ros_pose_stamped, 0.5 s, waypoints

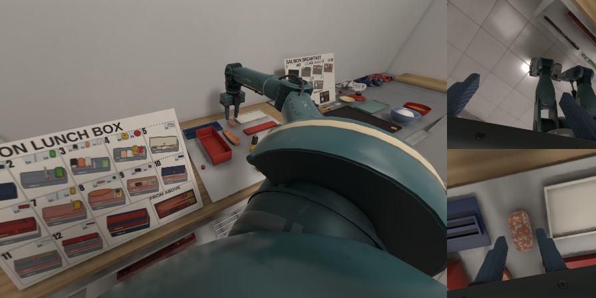R 451 -630 61, 1 0 -100, -41 -91 -1, 40. L 272 331 223, 0 0 -100, 0 -100 0, 110. Base. Head -53 42. Camera 79 -67 444, 45 -59 -67, -80 -60 0
right_pose: {position: {x: 0.4507, y: -0.6300, z: 0.0614}, orientation: {x: -0.977, y: 0.212, z: -0.005, w: 0.002}}
right_gripper: {position: 0.0400}
left_pose: {position: {x: 0.2724, y: 0.3305, z: 0.2234}, orientation: {x: 1.000, y: 0.000, z: 0.000, w: 0.000}}
left_gripper: {position: 0.1100}
base: {forward: 0.0000, left: 0.0000, turn_left: 0.000}
head: {pan: -0.927, tilt: 0.733}

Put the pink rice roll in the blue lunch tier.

right_pose: {position: {x: 0.4495, y: -0.6287, z: 0.0376}, orientation: {x: -0.977, y: 0.213, z: -0.004, w: 0.001}}
left_pose: {position: {x: 0.2726, y: 0.3304, z: 0.2233}, orientation: {x: 1.000, y: 0.000, z: 0.000, w: 0.000}}
